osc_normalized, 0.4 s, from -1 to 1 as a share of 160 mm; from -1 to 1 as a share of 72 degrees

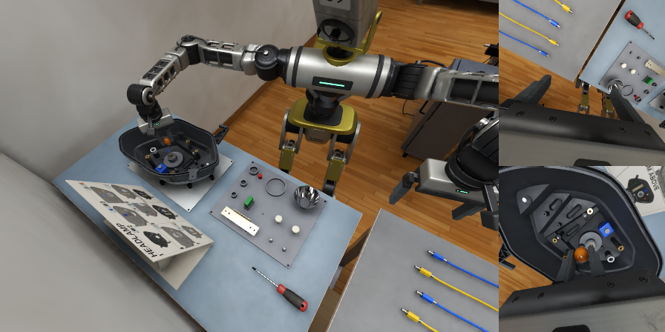R 335 -536 196, -1 1 -100, 72 -70 -1, 24. L 459 240 366, 0 0 -100, 0 -100 0, 110. Base. Camera 763 -15 836, -52 -23 -82, -32 94 -7

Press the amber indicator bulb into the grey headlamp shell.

[-0.130, -0.621, -0.234, 0.002, 0.002, 0.029, 1.00, 0.000, 0.000, 0.000, 0.000, 0.000, 0.000, -1.00, 0.000, 0.000, 0.000]
